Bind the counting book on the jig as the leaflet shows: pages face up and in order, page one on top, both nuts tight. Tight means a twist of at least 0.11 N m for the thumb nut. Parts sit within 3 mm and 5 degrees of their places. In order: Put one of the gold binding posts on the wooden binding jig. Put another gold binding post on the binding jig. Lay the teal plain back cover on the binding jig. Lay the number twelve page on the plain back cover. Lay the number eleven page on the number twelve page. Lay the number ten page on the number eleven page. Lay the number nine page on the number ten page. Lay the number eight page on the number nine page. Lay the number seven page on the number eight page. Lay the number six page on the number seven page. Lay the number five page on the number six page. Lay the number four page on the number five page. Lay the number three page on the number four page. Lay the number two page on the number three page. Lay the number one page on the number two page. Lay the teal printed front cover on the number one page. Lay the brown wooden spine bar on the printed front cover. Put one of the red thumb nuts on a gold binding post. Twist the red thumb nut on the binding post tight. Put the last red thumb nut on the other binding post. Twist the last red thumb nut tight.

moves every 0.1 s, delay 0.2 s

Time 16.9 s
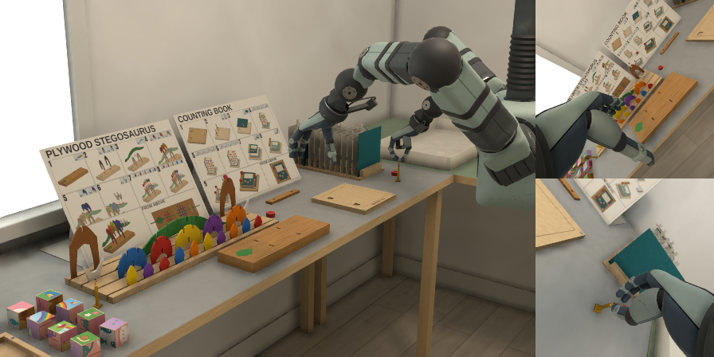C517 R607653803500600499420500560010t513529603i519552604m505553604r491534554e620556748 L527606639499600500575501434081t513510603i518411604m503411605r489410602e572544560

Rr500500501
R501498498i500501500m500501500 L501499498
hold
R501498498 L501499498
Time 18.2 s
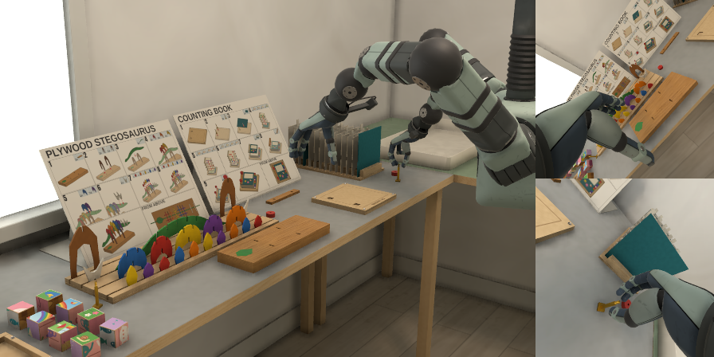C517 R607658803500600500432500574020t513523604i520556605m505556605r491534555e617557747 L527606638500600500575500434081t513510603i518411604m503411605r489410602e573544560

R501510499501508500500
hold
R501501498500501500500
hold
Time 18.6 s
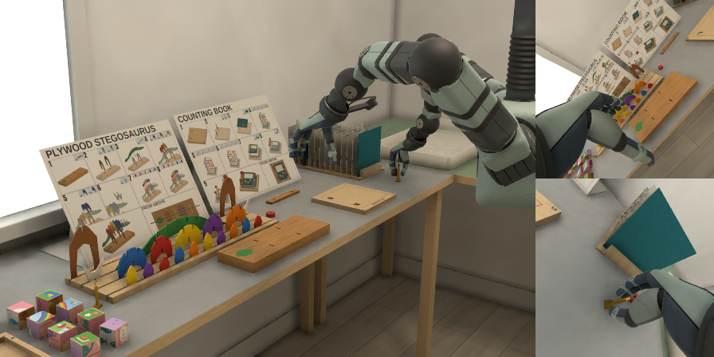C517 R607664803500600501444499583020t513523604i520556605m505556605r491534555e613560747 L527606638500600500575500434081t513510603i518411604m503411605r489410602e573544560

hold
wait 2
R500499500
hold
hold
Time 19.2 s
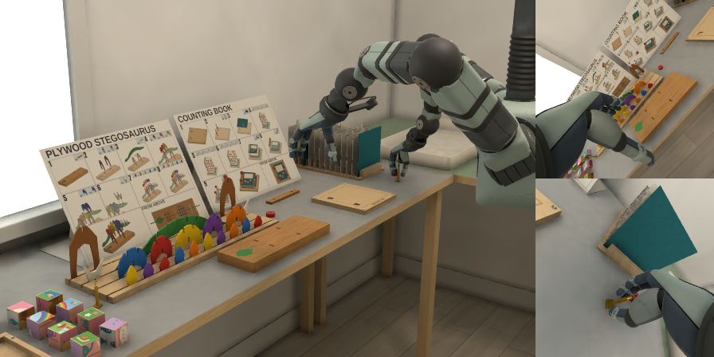C517 R607665803500600500444500583020t513523604i520556605m505556605r491534555e613561747 L527606638500600500575500434081t513510603i518411604m503411605r489410602e573544560

hold
R501503499500501500500t500503500i500497500m500497500
R501507499t500505500i500496500m500495500
R501507500i500495500m500495500
R500504500499500500500t500504500i500495500m500495500
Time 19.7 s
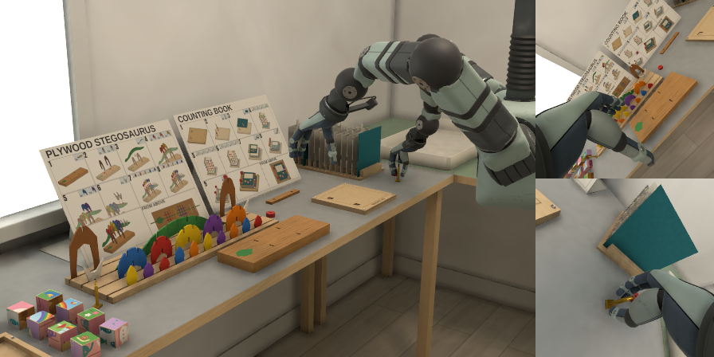C517 R607665803500600500445500583019t513524604i520555605m505555605r491534555e613561747 L527606638500600500575500434081t513510603i518411604m503411605r489410602e573544560

R501502499t500503500i500495500m500495500
Rt500503500i500495500m500495500
Rt500504500i500495500m500495500
R500499499i500495500m500495500
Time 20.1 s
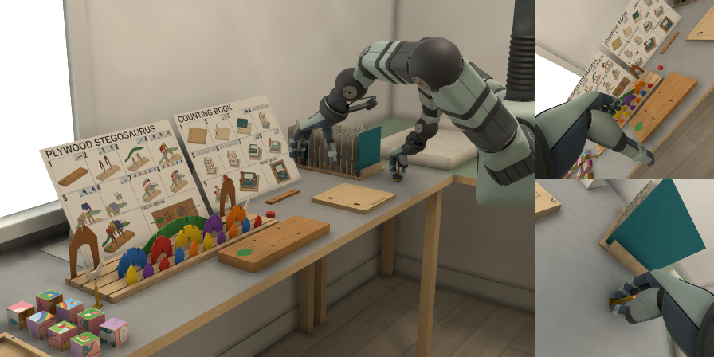C517 R607668804500600499445501584007t513529604i520549605m505548605r491534555e613563748 L527606638500600500575500434081t513510603i518411604m503411605r489410602e573544560

R500501499i500495500
R500502499t500501499i499499499m500500499r500500499
hold
Rr500500498
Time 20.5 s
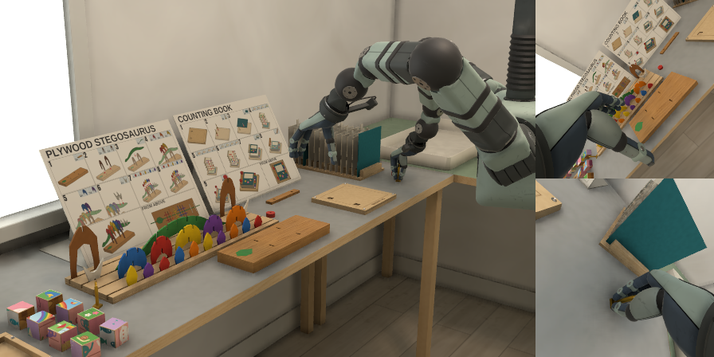C517 R607668804500600500445500584000t513531605i521544606m505543606r491534555e613563748 L527606638500600500575500434081t513510603i518411604m503411605r489410602e573544560

R501501499
hold
R501498499
R500489498
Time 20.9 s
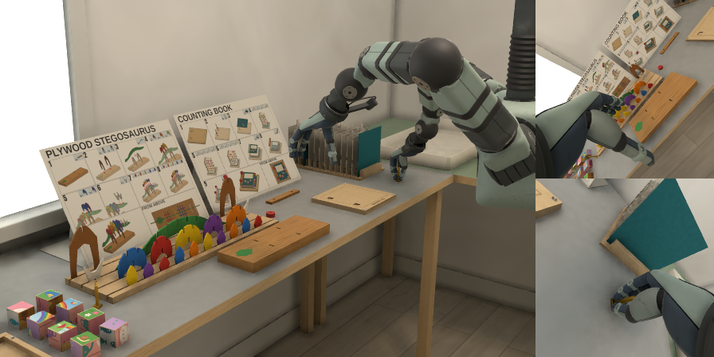C517 R607669804500600500445500584001t513531604i520545605m505543604r492534553e613564748 L527606638500600500575500434081t513510603i518411604m503411605r489410602e573544560

R496480495500501500500
R484480484498503499500
R472485474496506498500
R465490468495507498500e473488466
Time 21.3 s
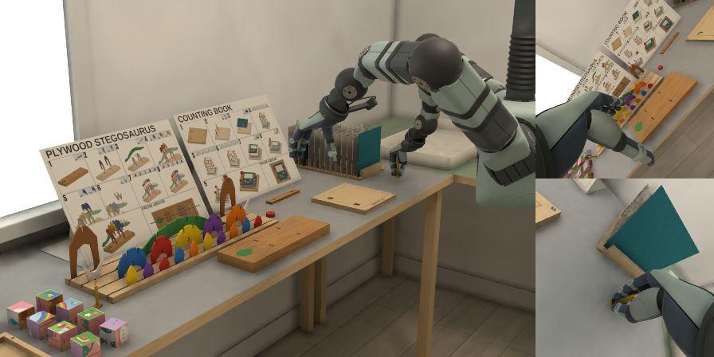C517 R606664802500600499446501584001t513531604i520546605m505544604r492534553e612560746 L527606639500600500575500434081t513510603i518411604m503411605r489410602e573544560

R465492467495507498500e474491466
R465494467495506498500e477493466
R466495468495506498500
R465495467495507498500
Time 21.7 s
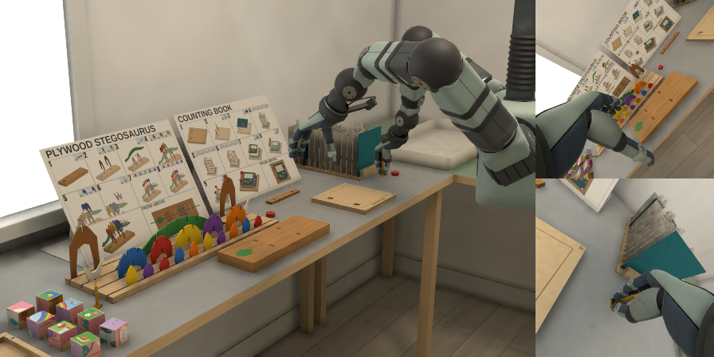C517 R590659789503600491455509589001t513531604i520546605m505544604r492534553e602554732 L527606638500600500575500434081t513510603i518411604m503411605r489410602e573544560

R464495467496507499500
R464497467496507499500
R465499467495507498500
R465501468495507498500
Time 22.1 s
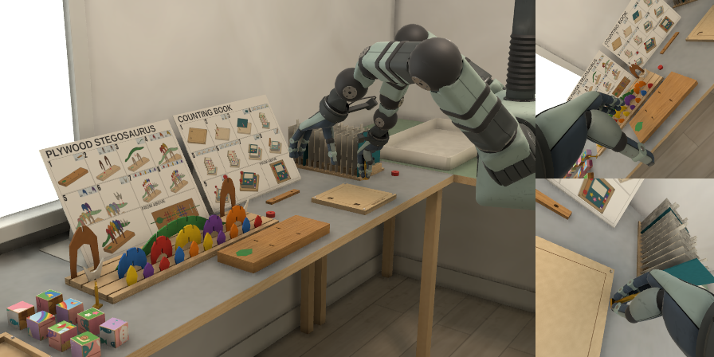C517 R576658776503599485464515592001t513531604i520546605m505544604r492534553e595552718 L527606638500600500575500434081t513510603i518411604m503411605r489410602e573544560

R465503468496507498500
R467505468496508498500
R468506469496508499500
R474506476497506499500
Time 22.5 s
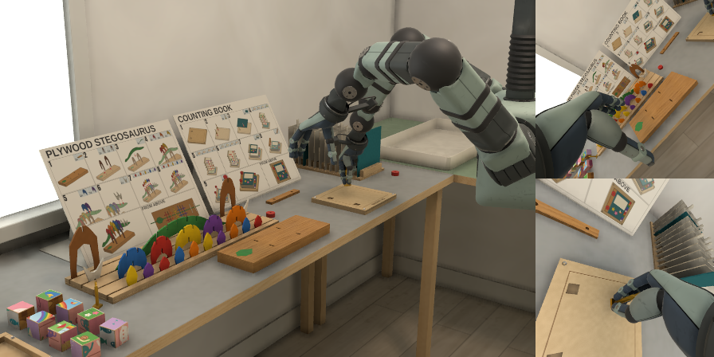C517 R558658760504597477476523594001t513531604i520546605m505544604r492534553e590553708 L527606638500600500575500434081t513510603i518411604m503411605r489410602e573544560

R483505484498504499500
R492503491
hold
hold
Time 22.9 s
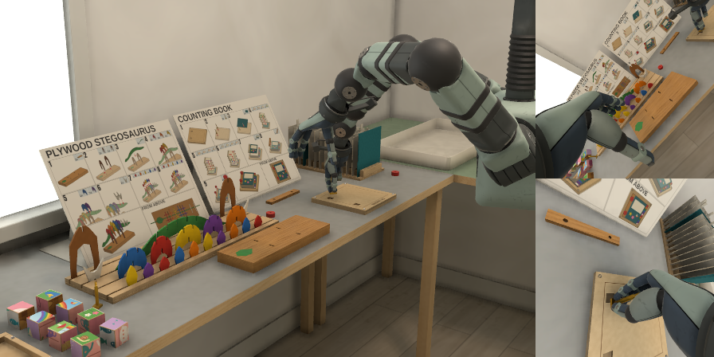C517 R548661751503596473484527595001t513531604i520546605m505544604r492534553e587557703 L527606638500600500575500434081t513510603i518411604m503411605r489410602e573544560

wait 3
R501499501
hold
R501500501
hold
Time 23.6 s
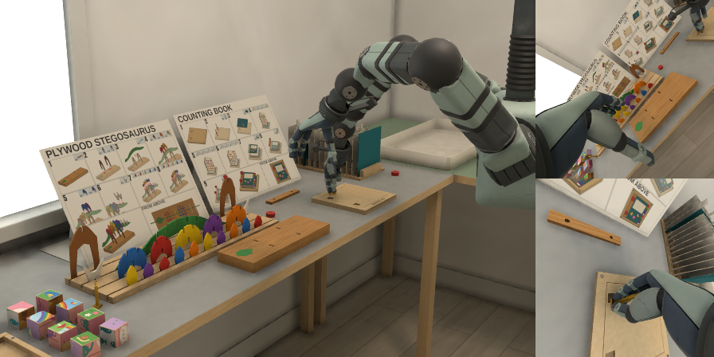C517 R548661751503596473484527595001t513531604i520546605m505544604r492534553e586557703 L527606638500600500575500434081t513510603i518411604m503411605r489410602e573544560

hold
hold
R498501501
R496504502501501501500
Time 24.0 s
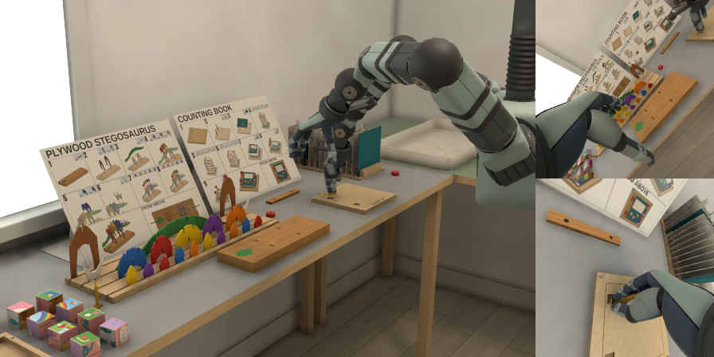C517 R548661751503596473484527595001t513531604i520546605m505544604r492534553e586557704 L527606638500600500575500434081t513510603i518411604m503411605r489410602e573544560

R498504502
R500503501
R501503500
R501503500
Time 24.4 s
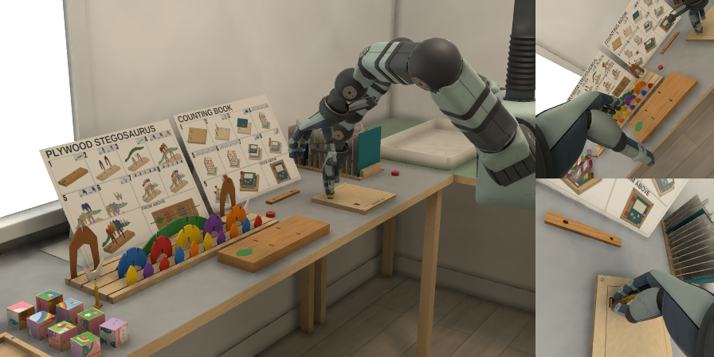C517 R546663752502596474485526595001t513531604i520546605m505544604r492534553e586559704 L527606638500600500575500434081t513510603i518411604m503411605r489410602e573544560

R500502502
R500501504
R501500504501500500500
R501500504502500500500
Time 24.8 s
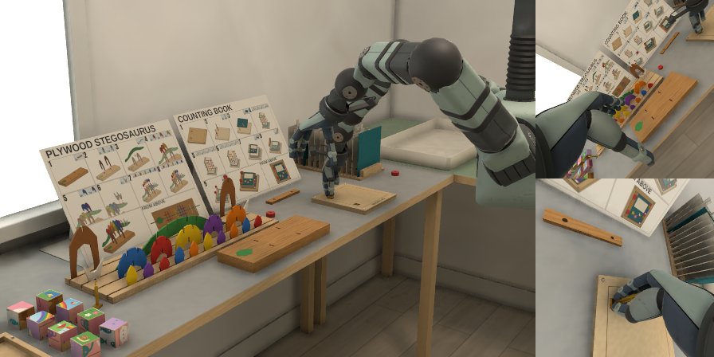C517 R546664752502596474485526595001t513531604i520546605m505544604r492534553e585560705 L527606638500600500575500434081t513510603i518411604m503411605r489410602e573544560

R501500502507500501500
R501501500512500502500
R501502498514500502500
R501502498513500502500e495508481
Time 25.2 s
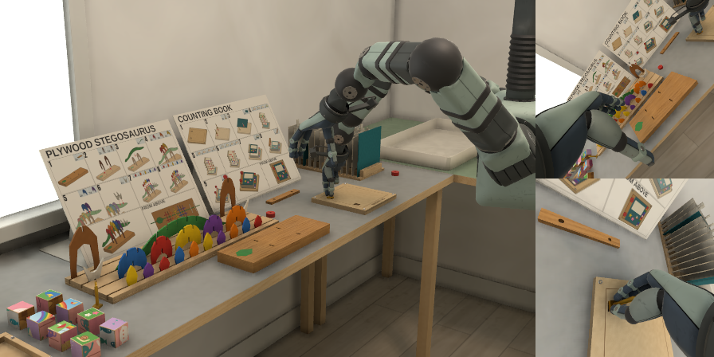C517 R546664753502598481485519597004t513527605i519544605m505544604r492534553e584561703 L527606638500600500575500434081t513510603i518411604m503411605r489410602e573544560

R501501499508500501500
hold
R501500501501500500500t501505499
hold
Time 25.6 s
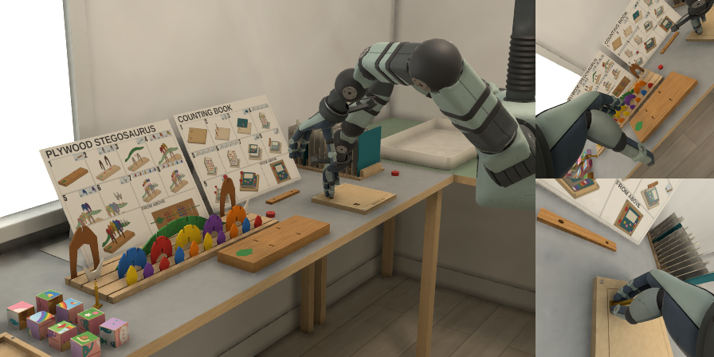C517 R546665753500600495484505599004t512527605i519544605m505544604r492534553e583563695 L527606638500600500575500434081t513510603i518411604m503411605r489410602e573544560

hold
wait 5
Rt501504499i500501500m500502500
R501499501t501500500i501506501m500507501r500500501e501499505
Rt500497500i501510501m500510501r500500502
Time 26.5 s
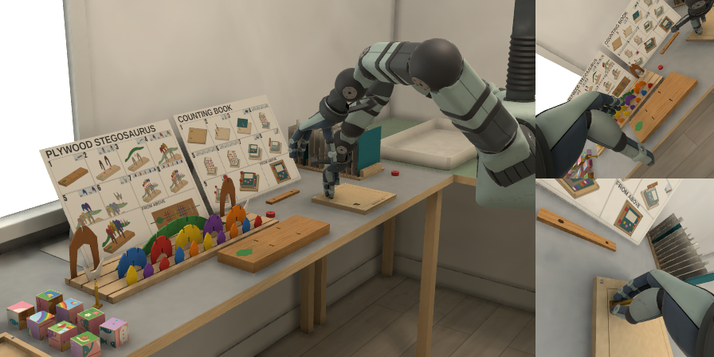C517 R546665753500600496484504599005t512527605i519544605m505544604r492534553e582563695 L527606638500600500575501434081t513510603i518411604m503411605r489410602e573544560

Rt500496499i500509500m500509500
Rt500497499i500506500m500506500
hold
hold
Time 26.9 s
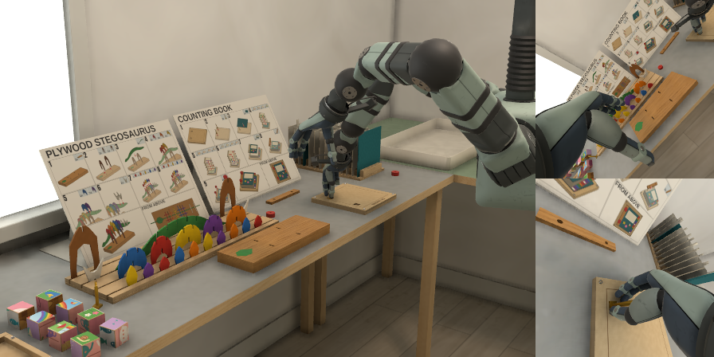C517 R546665753500600496484504599016t512525605i520553606m505553605r492534555e583563696 L527606638500600500575500434081t513510603i518411604m503411605r489410602e573544560

hold
hold
Re500500505
R501499500
hold
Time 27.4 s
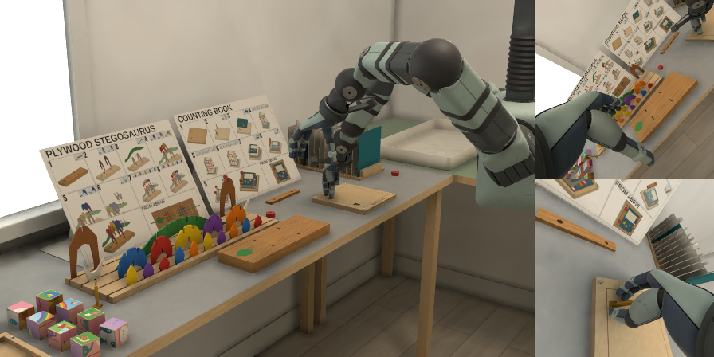C517 R546665753500600496484504599020t512523604i520556606m505556605r491534555e583563696 L527606638500600500575500434081t513510603i518411604m503411605r489410602e573544560

R501498499
R501497499
R501485500
R500467501e513476503
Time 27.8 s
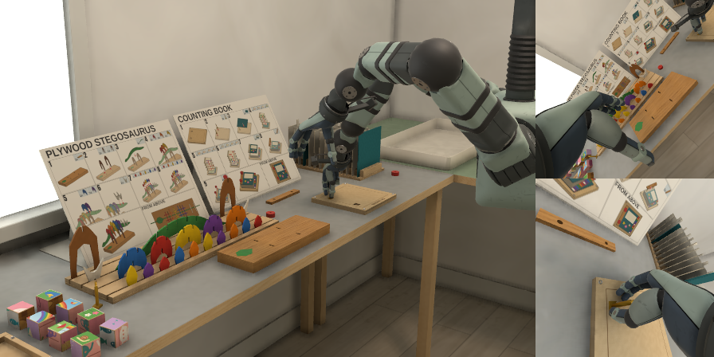C517 R546664753500600496485504599020t512523604i520556606m505556605r491534555e583562697 L527606638500600500575500434081t513510603i518411604m503411605r489410602e573544560

R500462501e516473505
R502467500
R501480500
hold
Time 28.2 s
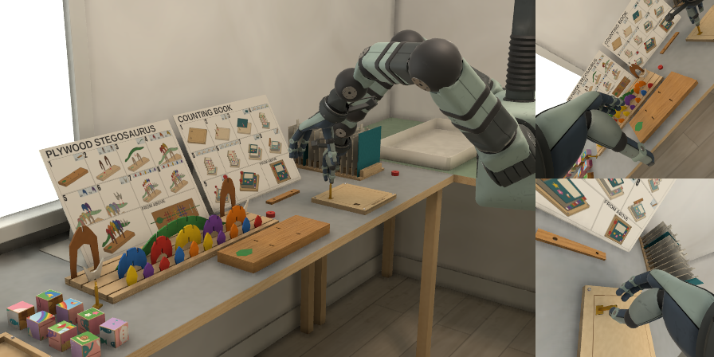C517 R546653753500600496484504599020t512523604i520556606m505556605r491534555e588553697 L527606638500600500575500434081t513510603i518411604m503411605r489410602e573544560

hold
hold
R501486500
R502473500
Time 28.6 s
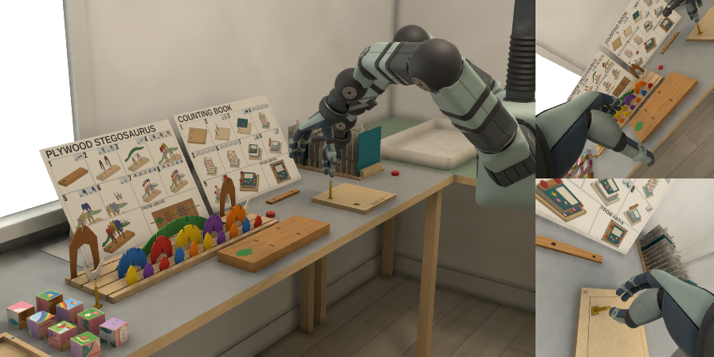C517 R546648753500600496485504599020t512523604i520556606m505556605r491534555e590550697 L527606638500600500575500434081t513510603i518411604m503411605r489410602e573544560

R502470500
R501475500
R500484500
hold
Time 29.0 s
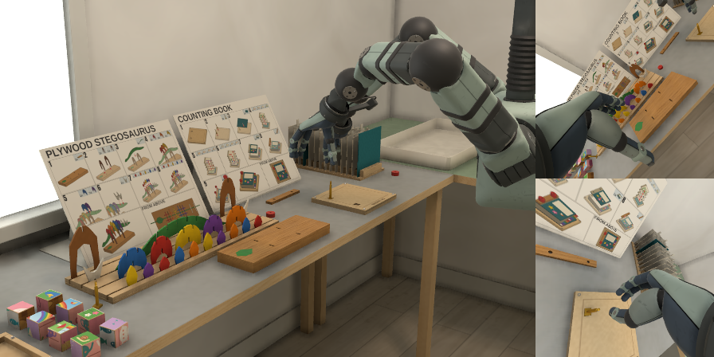C517 R546640753500600496485504599020t512523604i520556606m505556605r491534555e594545695 L527606638500600500575500434081t513510603i518411604m503411605r489410602e573544560

hold
hold
hold
B503502506
B509505516
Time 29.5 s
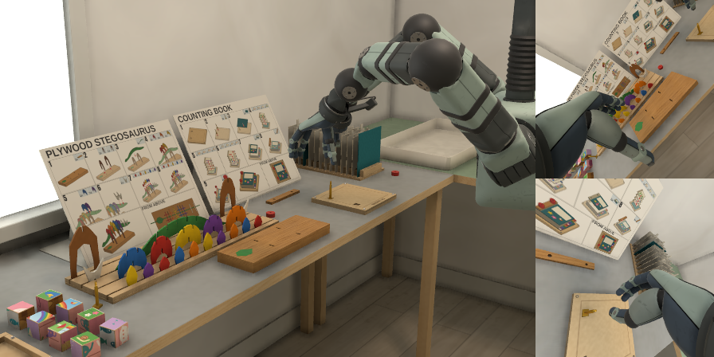C517 R546636753500600496485504599020t512523604i520556606m505556605r491534555e595543694 L527606638500600500575500434081t513510603i518411604m503411605r489410602e573544560

B516508527
B522511537
B526514546
B531518556
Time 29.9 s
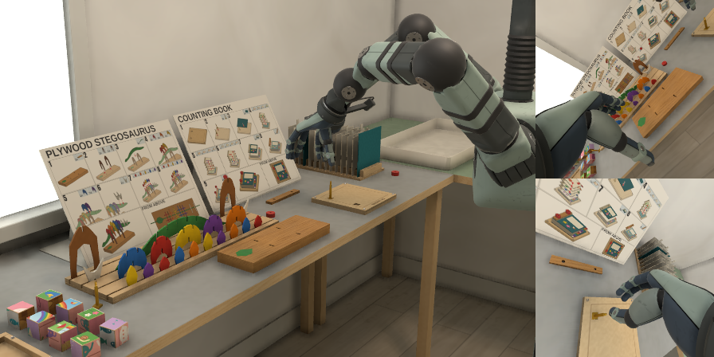C517 R540636749500600495481505598020t512523604i520556606m505556605r491534555e589544691 L525606634499600500577501436081t513510603i518411604m503411605r489410602e572544556

B535520563
B538522568
B541524574
B543525577
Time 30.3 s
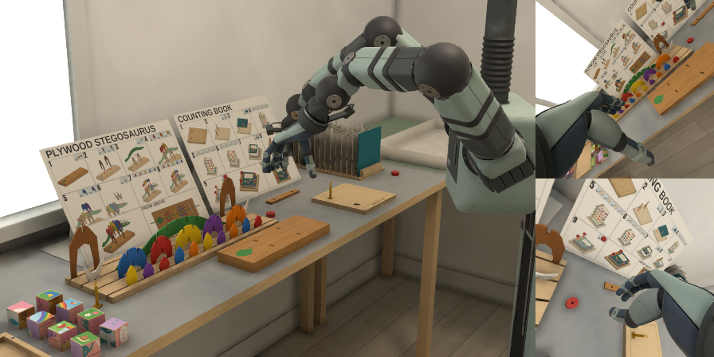C517 R505636724501600495464505593020t512523604i520556606m505556605r491534555e566543676 L511606607500600500587500451081t513510603i518411604m503411605r489410602e572544540

B543525577
B543525578
B542524576
B540523572
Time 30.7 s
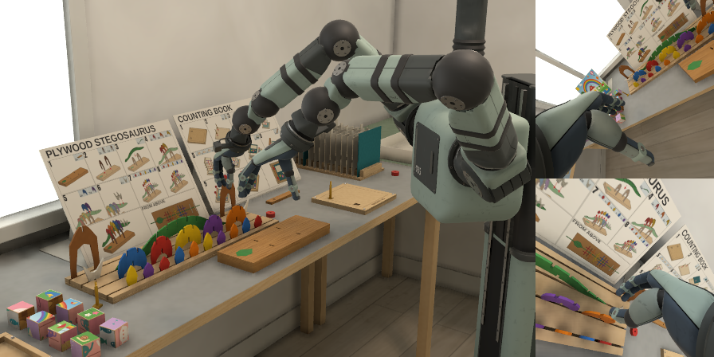C517 R468636681502600496444505583020t512523604i520556606m505556605r491534555e538543649 L500606569500600500596500472081t513510603i518411604m503411605r489410602e575544518

B537522567
B533519560
B530517554
B526514545
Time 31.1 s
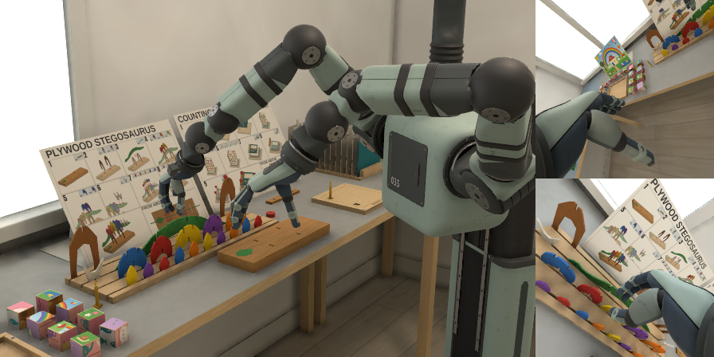C517 R443636633503600497427504568020t512523604i520556606m505556605r491534555e518543618 L499606531500600500600500494081t513510603i518411604m503411605r489410602e584544498

B520510534
B513507524
B507504514
hold
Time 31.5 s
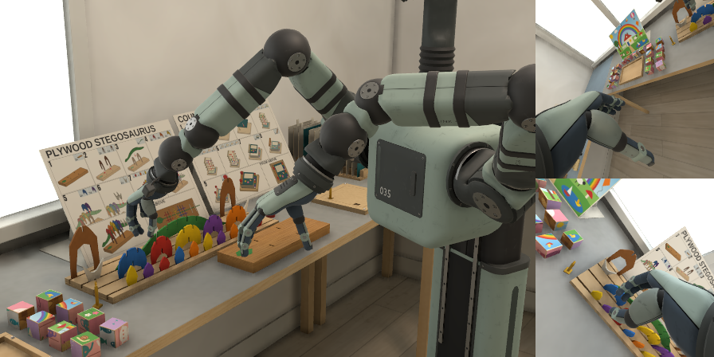C517 R433636600503600497418504557020t512523604i520556606m505556605r492534555e509543596 L503606507500600500600500509081t513510603i518411604m503411605r489410602e591544487

hold
hold
hold
hold
